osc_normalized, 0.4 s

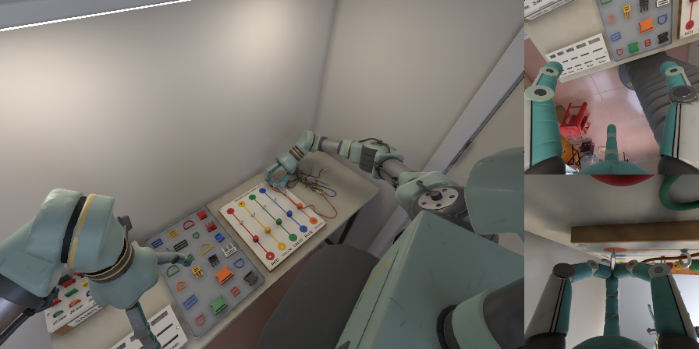R 550 -372 804, 31 77 -56, -72 58 39, 2, tips 0 -9 133, 9 6 133, -6 4 133. L 405 171 1071, 0 0 -100, 0 -100 0, 142, tips 0 82 147, 71 -41 147, -71 -41 147. Base. Camera 159 149 1537, 43 -54 -73, -78 -62 -1

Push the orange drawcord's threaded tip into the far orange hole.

[-0.004, -0.004, -0.011, 0.000, 0.000, 0.000, 1.00, 0.000, 0.000, 0.000, 0.000, 0.000, 0.000, 0.000, 0.000, 0.000, 0.000, 0.002, 0.000, 0.000, 0.000, 0.000, -1.00, 0.000, 0.000, 0.000, 0.000, 0.000, 0.000, 0.000, 0.000, 0.000, 0.000, 0.000, 0.000]
